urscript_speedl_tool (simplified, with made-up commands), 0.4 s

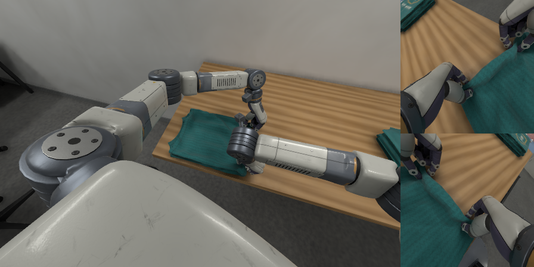R 163 541 248, -24 96 13, 97 24 3, 0, tips 16 36 123, 17 55 123, 7 44 63, -10 41 57, -22 42 51. L 212 542 413, -32 94 -8, -83 -24 50, 0, tips 16 -38 123, 16 -57 123, 6 -44 72, -10 -41 63, -21 -39 57. Base. Head 39 54. Camera 560, 0 81 58, 100 0 0

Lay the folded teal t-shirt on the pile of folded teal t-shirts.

right: speedl(in_tool([0.001, -0.011, 0.001, 0.24, 0.08, -0.01]), a=5)
right: rq_move(255)
right: set_thumb([0.008, 0.038, -0.027])
right: set_index([0.008, -0.035, -0.027])
right: set_middle([0.000, 0.000, 0.000])
right: set_ring([0.002, 0.003, -0.002])
right: set_little([0.000, 0.000, 0.000])
left: speedl(in_tool([-0.001, 0.006, 0.003, -0.24, 0.06, -0.05]), a=5)
left: rq_move(255)
left: set_thumb([0.006, -0.030, -0.021])
left: set_index([0.008, 0.030, -0.022])
left: set_middle([0.000, 0.000, -0.010])
left: set_ring([-0.002, 0.001, -0.010])
left: set_little([-0.001, -0.001, -0.004])
set_base([0.000, 0.000, 0.000])
set_head([0.00, 0.00])
